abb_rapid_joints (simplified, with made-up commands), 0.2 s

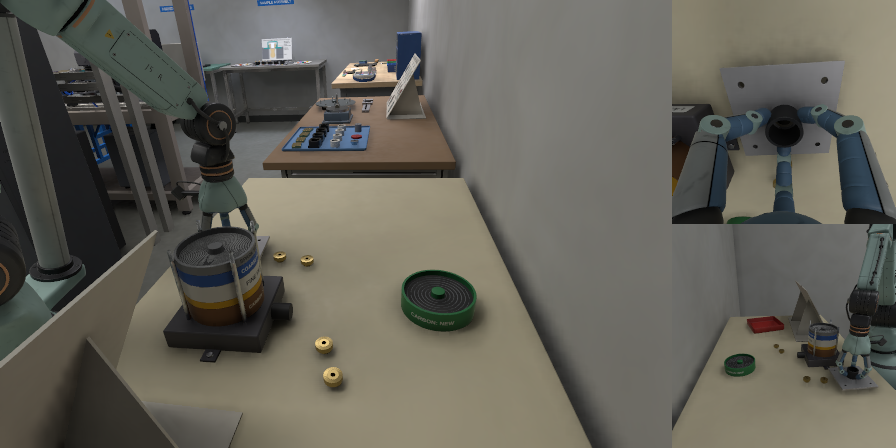R joints -42 4 126 -11 43 -4, 250 234 36, -1 0 -100, 59 80 -1, 34, tips 0 -25 145, 23 12 146, -20 12 145. Torso joints 168. Base. Camera 500 -430 431, -4 88 -47, 100 2 -5
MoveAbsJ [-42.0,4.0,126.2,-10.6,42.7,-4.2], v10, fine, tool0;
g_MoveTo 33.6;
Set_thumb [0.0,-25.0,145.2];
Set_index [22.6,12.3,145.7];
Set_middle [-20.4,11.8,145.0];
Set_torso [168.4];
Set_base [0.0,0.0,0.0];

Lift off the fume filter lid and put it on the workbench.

MoveAbsJ [-41.8,4.9,126.7,-10.9,41.4,-4.0], v50, fine, tool0;
g_MoveTo 18.7;
Set_thumb [0.0,-7.6,137.3];
Set_index [-1.5,-2.2,131.8];
Set_middle [0.4,0.3,133.6];
Set_base [-0.1,-0.2,0.0];
